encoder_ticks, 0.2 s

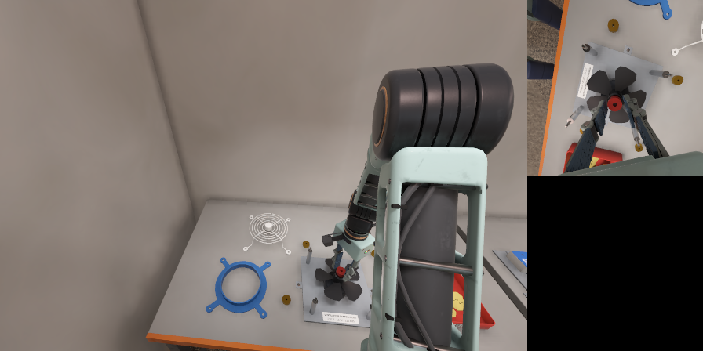R joints -3 29 -14 124 14 29 35, 421 -65 923, 0 -1 -100, 83 55 -1, 37. Torso joints 422. Base. Camera 7 144 1574, 81 9 -59, 11 -99 0
2011,2381,1885,3454,2204,2374,2447,37,422,0,0,2048

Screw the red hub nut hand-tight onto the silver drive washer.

2091,2376,1974,3451,2121,2373,2184,37,422,0,0,2048
